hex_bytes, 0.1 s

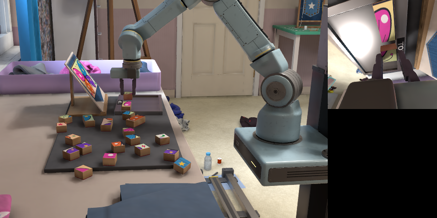R -112 410 1540, 0 100 1, -100 0 -2, 31. Camera 482, 0 30 96, 100 -1 0

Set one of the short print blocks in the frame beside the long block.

7FE7FF842800800800A1A
